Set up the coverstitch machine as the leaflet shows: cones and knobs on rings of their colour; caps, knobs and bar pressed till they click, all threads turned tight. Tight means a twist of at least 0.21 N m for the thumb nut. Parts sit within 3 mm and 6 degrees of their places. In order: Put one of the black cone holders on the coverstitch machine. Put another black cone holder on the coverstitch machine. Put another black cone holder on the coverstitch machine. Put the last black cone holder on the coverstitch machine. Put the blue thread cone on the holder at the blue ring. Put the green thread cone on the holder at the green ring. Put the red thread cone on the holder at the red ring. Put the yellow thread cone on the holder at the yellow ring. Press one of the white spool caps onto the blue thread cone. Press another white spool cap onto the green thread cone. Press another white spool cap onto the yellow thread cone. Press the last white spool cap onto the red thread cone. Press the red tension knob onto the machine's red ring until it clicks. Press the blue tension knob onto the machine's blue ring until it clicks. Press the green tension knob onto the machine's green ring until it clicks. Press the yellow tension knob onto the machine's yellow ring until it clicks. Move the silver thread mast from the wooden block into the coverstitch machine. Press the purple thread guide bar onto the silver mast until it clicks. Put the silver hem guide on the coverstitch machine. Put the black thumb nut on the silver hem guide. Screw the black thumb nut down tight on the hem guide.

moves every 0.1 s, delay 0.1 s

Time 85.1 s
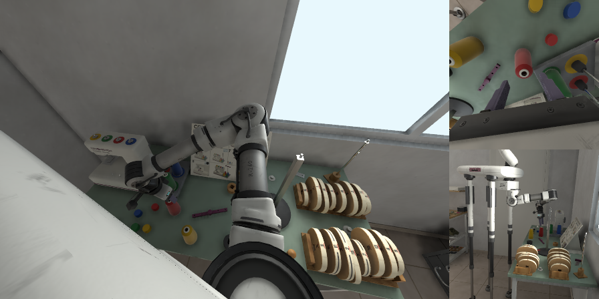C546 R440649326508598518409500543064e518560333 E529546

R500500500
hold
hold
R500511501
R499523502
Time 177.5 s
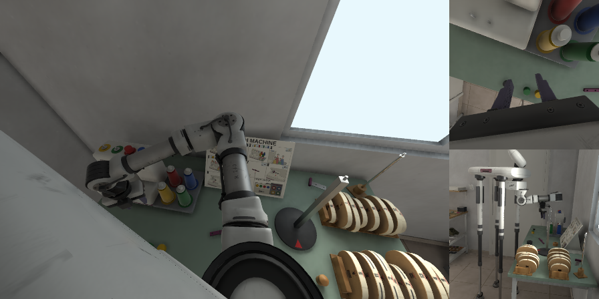C546 R416645311494599513590500544047e503569335 E529546

R508535464502484502500
R508536464502484501500
R508535465501484501500
R508533467501485502500
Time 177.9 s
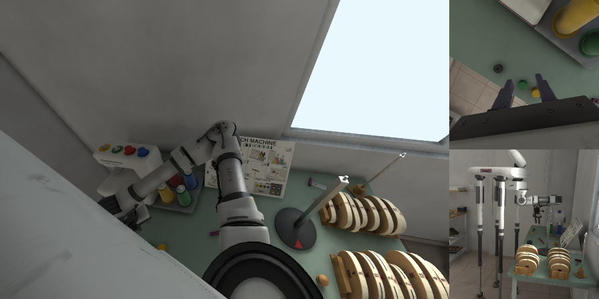C546 R420661296488598514576500565047e498577335 E529546

R507530472501487501500
R504522480500490501500
R502513489500494501500
R502507495500497500500
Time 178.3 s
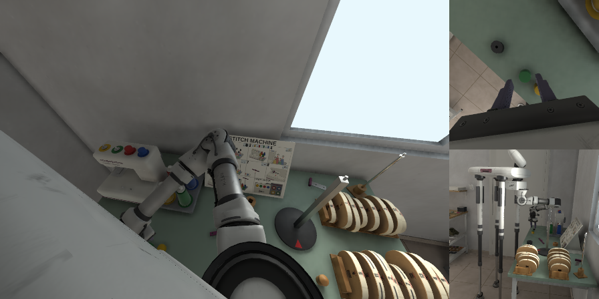C546 R422671287485598513566500575047e495583334 E529546

hold
hold
hold
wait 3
R499508501
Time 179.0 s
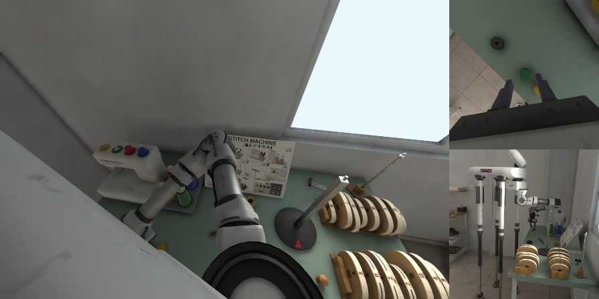C546 R422671286485598513565500576047e495583334 E529546

R499516502
R500521502
R500521501
R500517500
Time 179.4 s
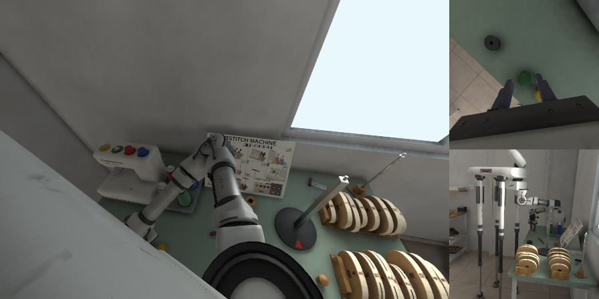C546 R422680287485598513565500576047e494588333 E529546

R500511500500500501500
R500505500
hold
R500500500
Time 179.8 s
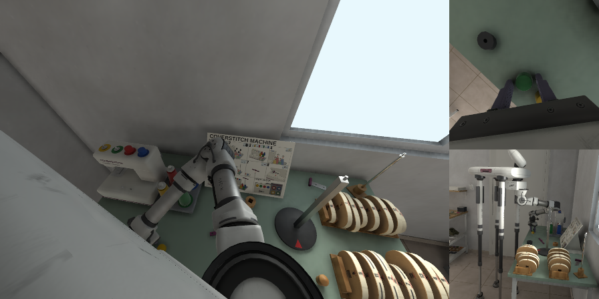C546 R422683287484598513565500576047e494590333 E529546

R500500500500500500472
hold
hold
hold
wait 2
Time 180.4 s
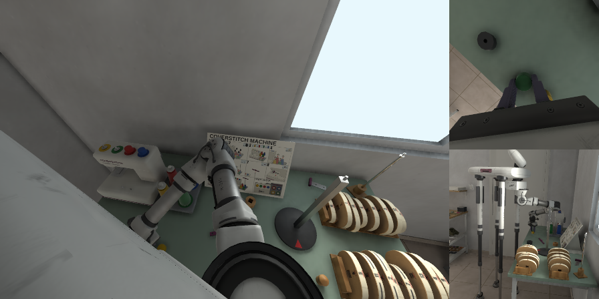C546 R422683287484598513565500576031e494591333 E529546

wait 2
R500488500
R500477501500499500500e501482502
R499476503500498500500
R496479507500497500500
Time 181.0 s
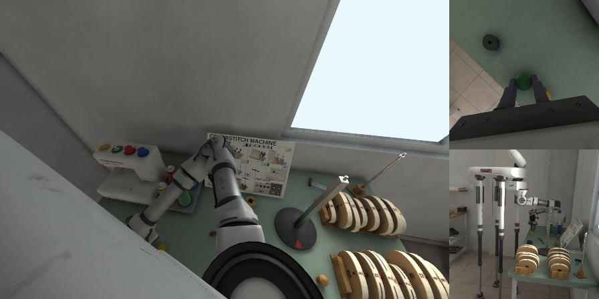C546 R422676288484598513564500577031e495585334 E529546

R491476516
R486471524500498500500
R483467530
R482465534
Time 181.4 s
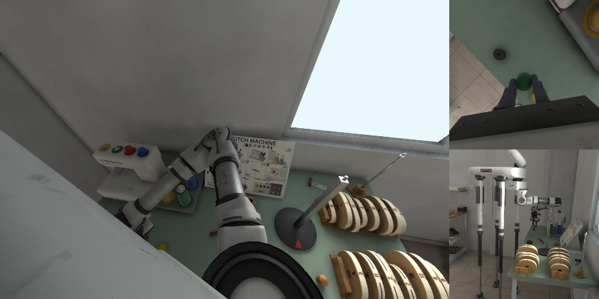C546 R417665295484598512562501579031e498576335 E529546

R481465535500501500500
R481465535
R480466535501502500500
R480466536
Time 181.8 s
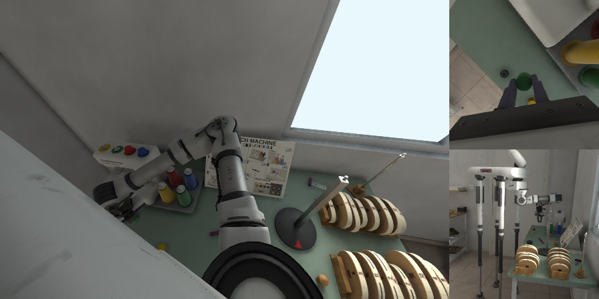C546 R409649310484598512562501578031e499568334 E529546

R480466536500501500500
R481466536500501500500
R481467536
R480467536501501500500
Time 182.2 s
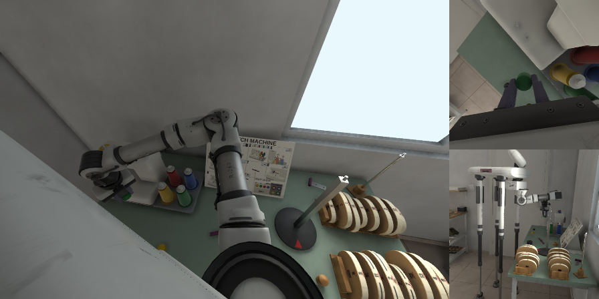C546 R401634326484598512564501577031e497562333 E529546

R480467537
R479468538
R479472540
R478477542
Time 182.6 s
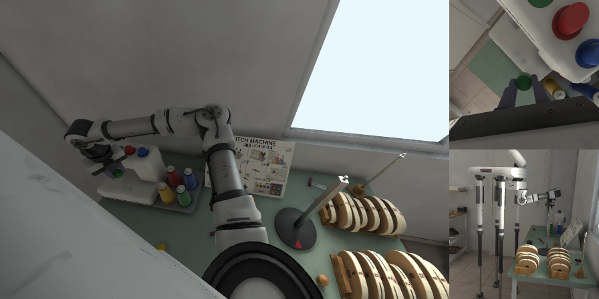C546 R393621340485598512564500576031e492559332 E529546

R477482544
R477487545
R479492543501501500500
R481496538
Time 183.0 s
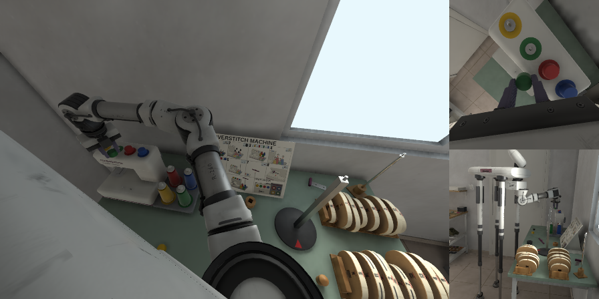C546 R382612361485598512565501576031e475560327 E529546

R487501527
R493504516501500500500
R497504508
R498502503
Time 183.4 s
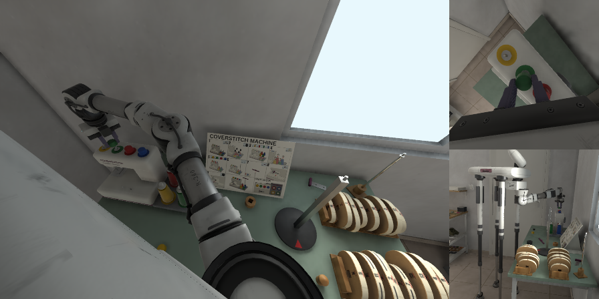C546 R377612371485598512565500576031e466563323 E529546

hold
hold
hold
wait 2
R501506498
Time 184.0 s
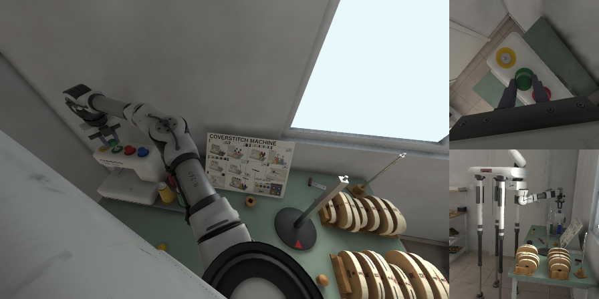C546 R377612372485598513565500576031e466563323 E529546

R502512497
R502512498
R500510500
R499511500
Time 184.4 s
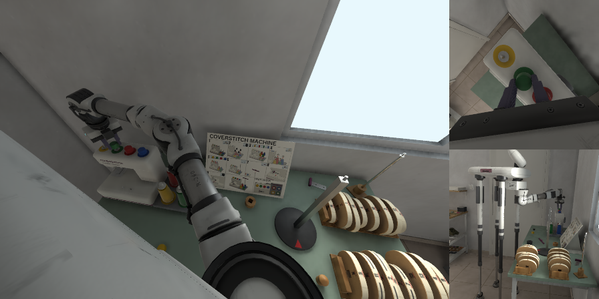C546 R378616371485598513565500576031e468565324 E529546

R500513500
R500513500
R500515501
R500515501
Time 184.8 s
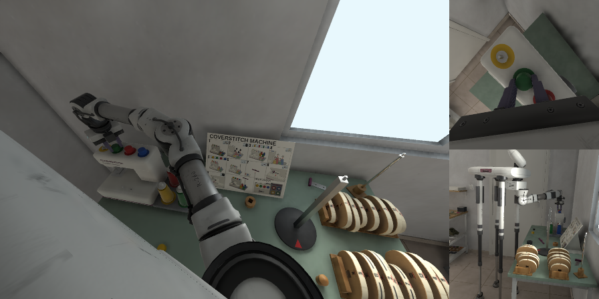C546 R377619372484598514565500576031e468566325 E529546

R500513501
R500506500
R501498500
R501496500
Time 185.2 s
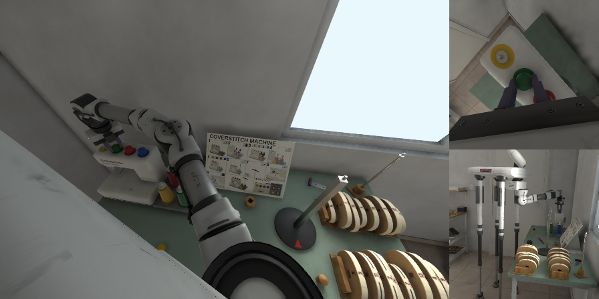C546 R377619371484598513565501576031e468566325 E529546

hold
hold
R501496500501500500514
hold
hold
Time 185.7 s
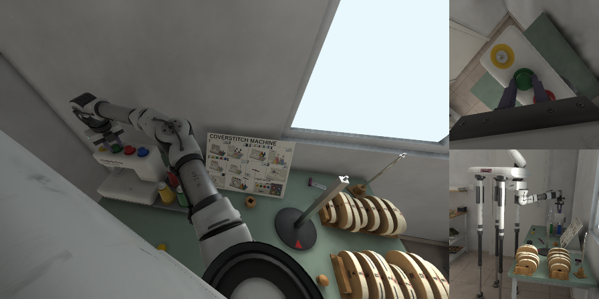C546 R378619371484598513565501576031e469566325 E529546

hold
hold
hold
hold
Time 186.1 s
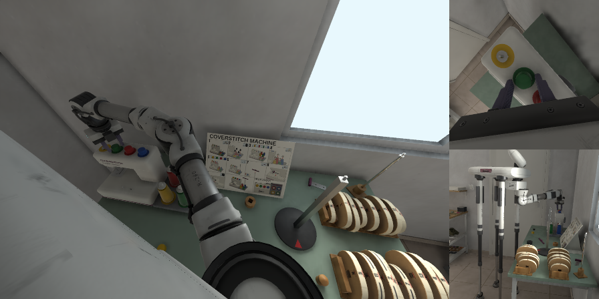C546 R378618371484598514565500576045e469565325 E529546

hold
hold
R500491500
R500482499500499500500
R503483493500497500500
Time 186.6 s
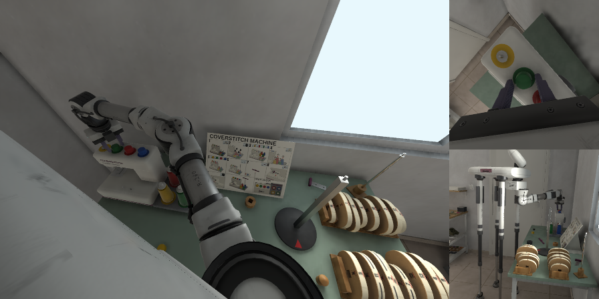C546 R378615371484598514565500576045e469563325 E529546

R506490486500494500500
R512495475501490501500
R518499463501487502500
R523504456501485503500
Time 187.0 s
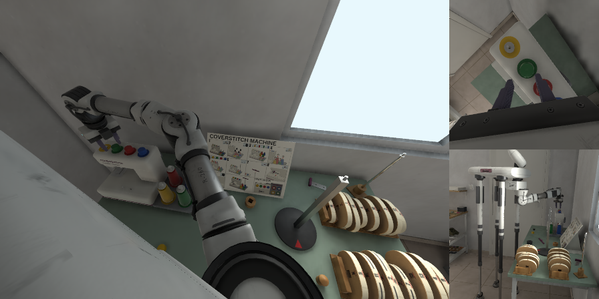C546 R382612363482597513556499583045e481560329 E529546

R525508453501484504504
R526514455501484504500
R526519457501484504500
R525525460500484505500
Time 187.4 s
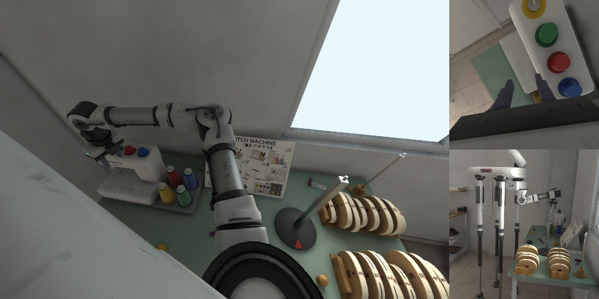C546 R392616343474596511535499594047e500561333 E529546

R525529463500484506500
R526531464500484506500
R526532464500484505500
R525533465500484504500
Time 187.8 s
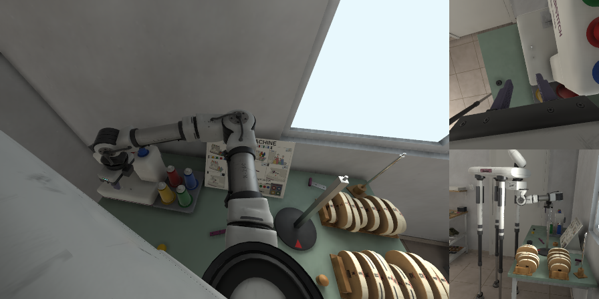C546 R403629327464593504511500599049e515569335 E529546

R525532465500485503500
R526532465499486502500
R526532465499486502500
R526533465499487502500
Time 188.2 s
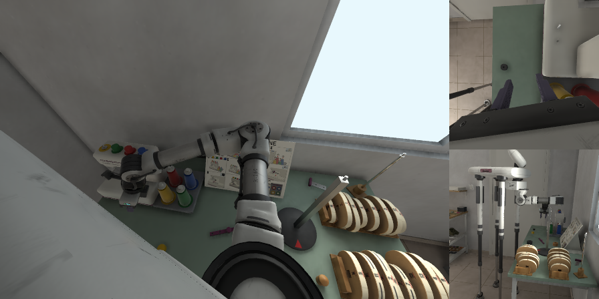C546 R415644312461592496489500599049e526578334 E529546

R526533465499487502500
R526532466499487501500
R526532466500487501500
R525531468500488501500
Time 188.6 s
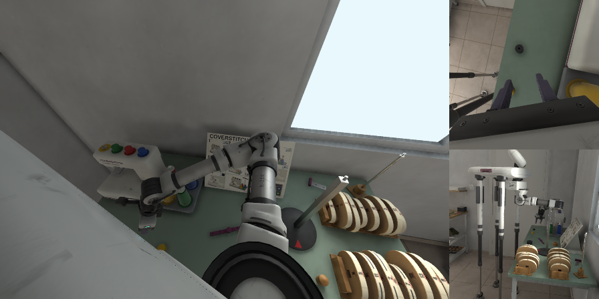C546 R426658297460591487469500595049e533586331 E529546

R522529471499489501500
R516522479499492501500
R509514488499495501500
R505507494
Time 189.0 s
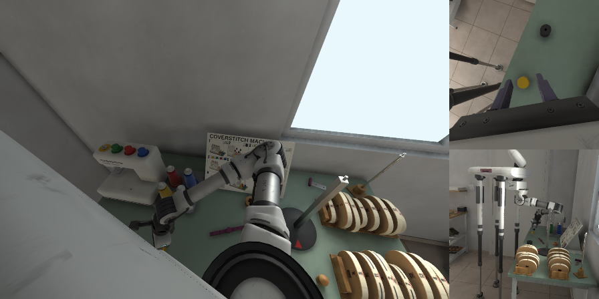C546 R434670286461590481456500590049e537592329 E529546

R502503498500499499500
hold
hold
hold
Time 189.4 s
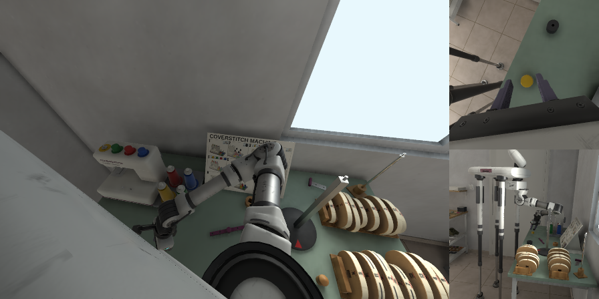C546 R435671285462590480454500589049e537592330 E529546

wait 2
R501508501500500501500
R502516503
R502521503
R501522501
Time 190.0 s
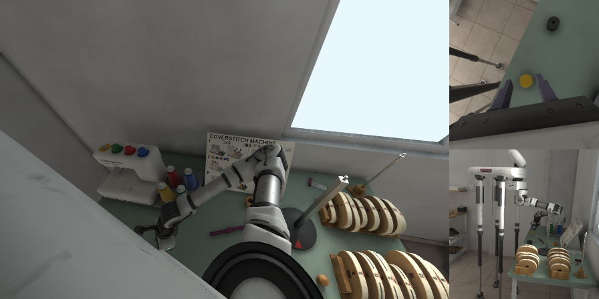C546 R436676286461590480454500589049e538595329 E529546

R500518500
R500512500
R500506500
hold
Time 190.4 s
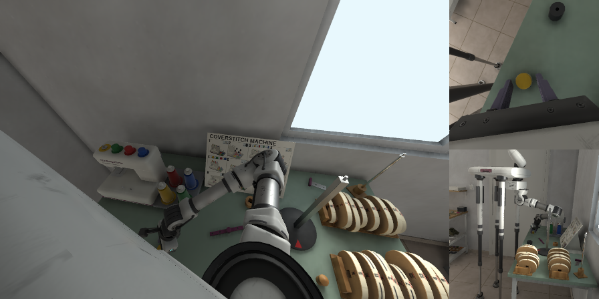C546 R436683286461590480454500589049e538599328 E529546

hold
R500500500500500500470
hold
hold
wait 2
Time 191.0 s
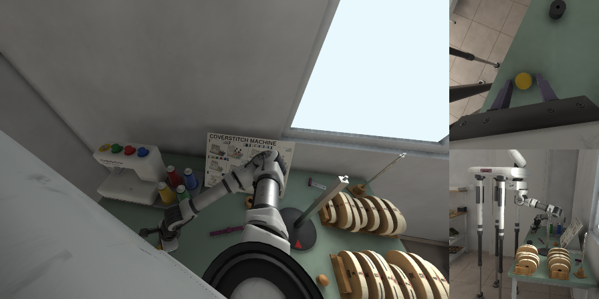C546 R436683286461590480454500589038e538599328 E529546

hold
hold
hold
R500488500
R500477501
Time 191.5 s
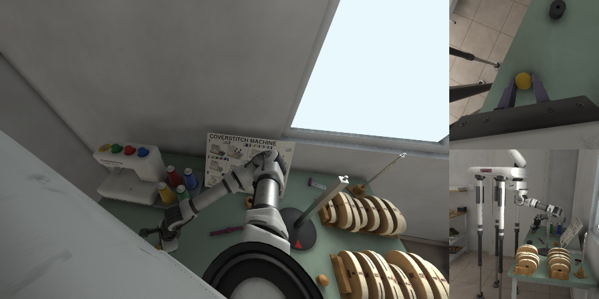C546 R436682286461590480454500589032e538598328 E529546

R498475504500503500500
R493477509500506500500
R485475518500509500500
R477471525500512500500e489487506
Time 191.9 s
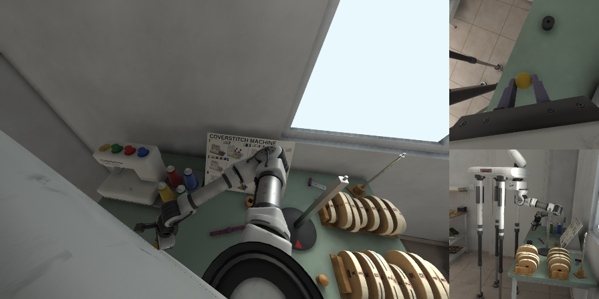C546 R434671289460590483460500592032e538593329 E529546

R473468530500513500500
R472467532500513500500
R472468533500513500500
R471468533500512500500
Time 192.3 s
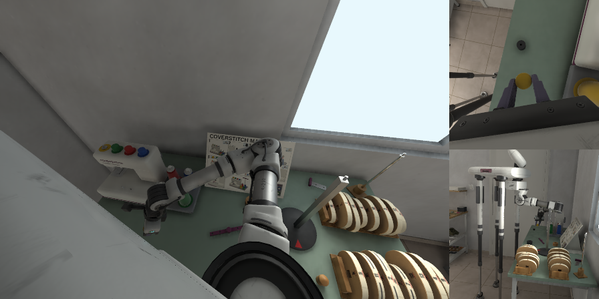C546 R422657302457590490478500598032e531586332 E529546

R471468534500512500500
R471469534500513500500
R471469533501513500500
R471469533501514500500
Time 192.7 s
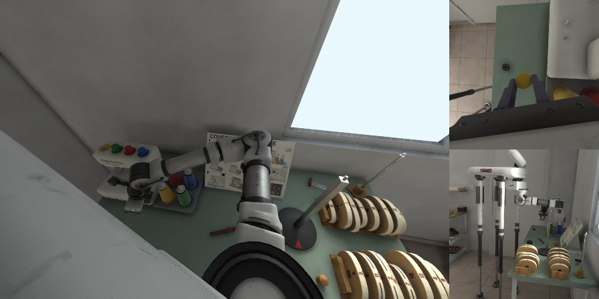C546 R409643317456590498497500600032e522580334 E529546

R471469534500515500500
R471469534500516500500
R471469534500515500500
R471469534500514499500
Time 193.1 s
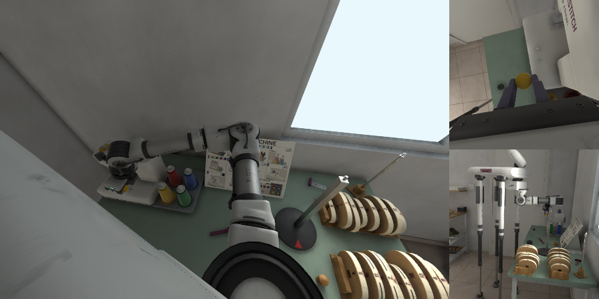C546 R396629331457590508520500598032e510572335 E529546

R471471535501513500500
R470474536501511500500
R469478538501510500500
R467482540500511500500
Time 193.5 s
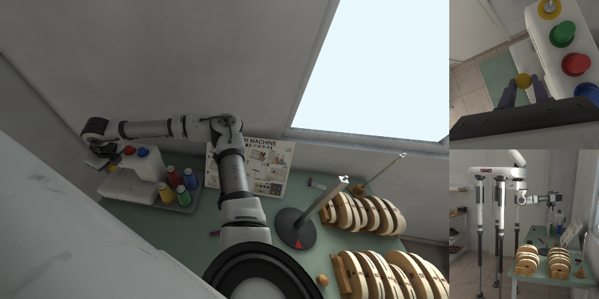C546 R383616347460590516538501593032e495567334 E529546

R467488541501512500500
R467492541501513500500
R469496540501513500500
R472500537501513500500
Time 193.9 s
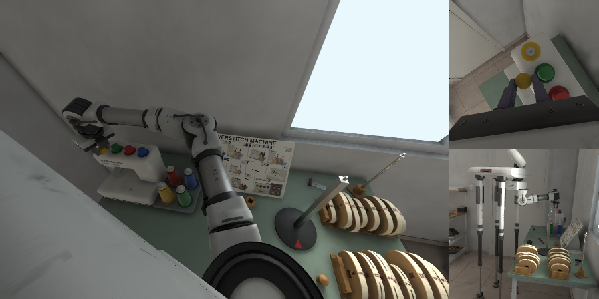C546 R369611364464590522554501584032e475566328 E529546

R480503526501510500500
R488505515501506500500
R495504508
R499503504501501500500
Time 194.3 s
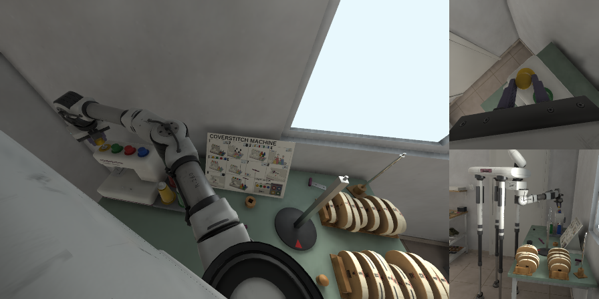C546 R362611374467590527564501577032e464567323 E529546

R500501502
hold
hold
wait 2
R500506499500500501500
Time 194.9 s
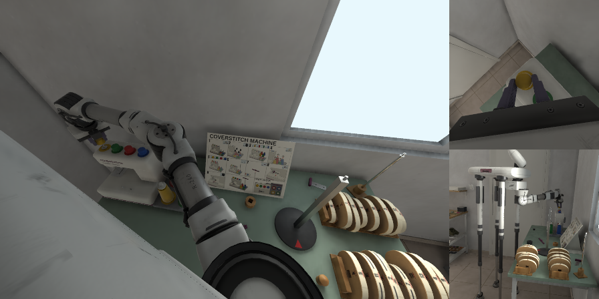C546 R362612375467590528565500576032e463567322 E529546

R500511498501500502500
R500512498
R500510499
R500510500
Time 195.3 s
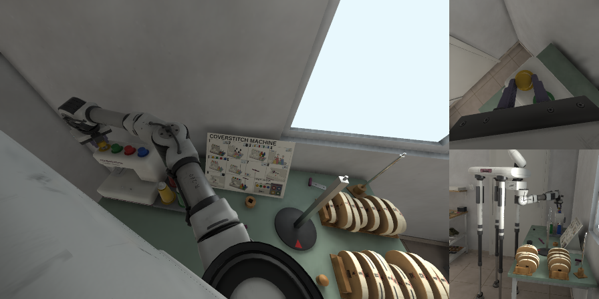C546 R361616374465589529565500576032e465569324 E529546

R499512500
R499512501
R498513501
R498514501
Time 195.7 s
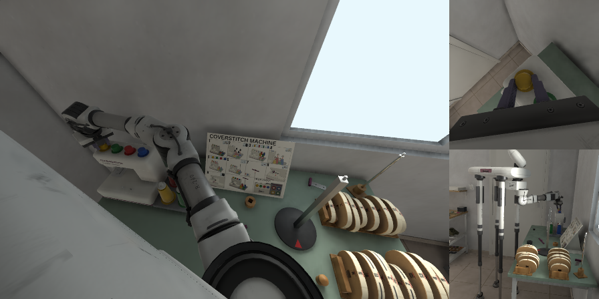C546 R361618374465589530565500576032e465571325 E529546

R498512501
R499505501
R500498500
R500496500
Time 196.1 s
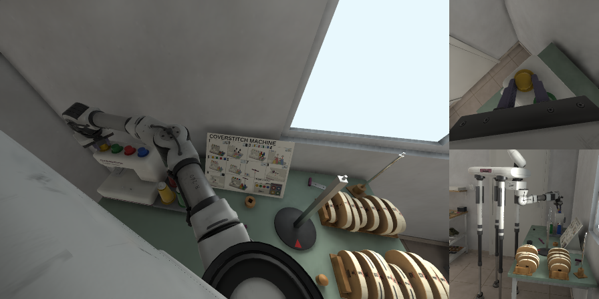C546 R361618374465589529565500576032e466570324 E529546

hold
hold
R500496500500500501514
hold
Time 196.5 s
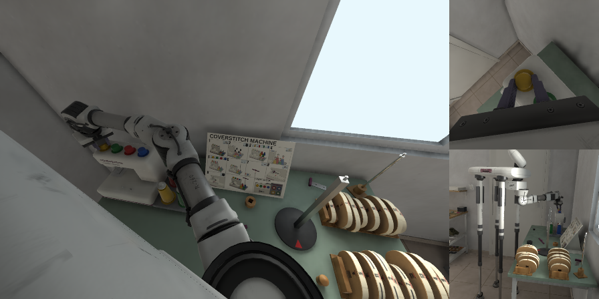C546 R362618374466590529565500576032e466570324 E529546

hold
hold
hold
hold
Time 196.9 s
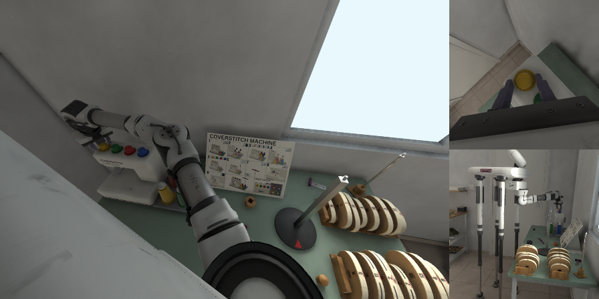C546 R362617374465589529565501576046e466570324 E529546

hold
hold
R500491500
R501483500
R509484499
